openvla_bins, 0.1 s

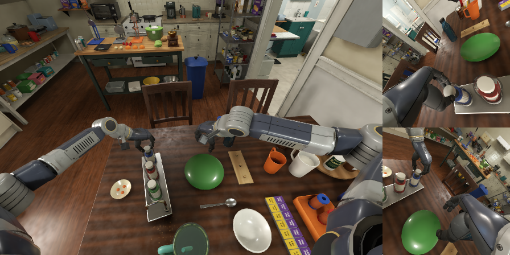R 57 67 619, 0 70 71, -56 -59 58, 56, tips 16 11 125, 24 83 126, 6 82 126, -10 40 66, -22 39 59. L -224 101 744, 0 70 72, -80 43 -42, 24, tips 20 -27 124, 24 -66 126, 8 -66 125, -10 -42 56, -22 -41 51. Base. Camera 777, 0 -70 -71

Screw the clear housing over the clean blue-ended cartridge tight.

128 128 128 128 128 128 149 128 128 128 128 128 128 128 128 128 128 128 128 128 128 128 128 128 128 128 145 145 22 128 128 128 128 128 128 128 128 128 128 128 128 128 128 128 128 128 128
